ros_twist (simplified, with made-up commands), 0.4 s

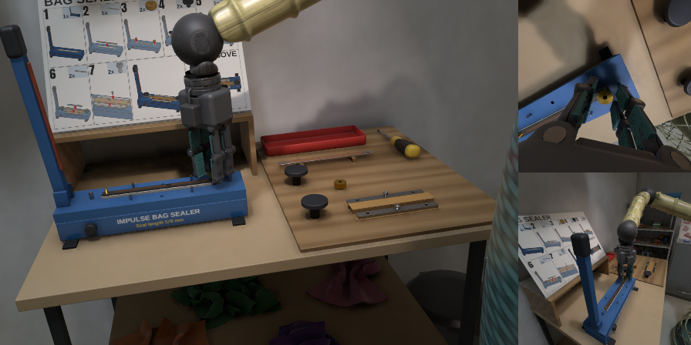R 736 -101 94, 0 -1 -100, -99 -13 0, 33. Base. Camera 80 422 435, 66 -64 -40, -72 -69 -7

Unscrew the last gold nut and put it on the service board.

twist: {linear: {x: -0.001, y: 0.000, z: 0.000}, angular: {x: 0.00, y: 0.00, z: 0.43}}
gripper: {position: 0.000}
cmd_vel: {linear: {x: 0.000, y: 0.000}, angular: {z: 0.000}}
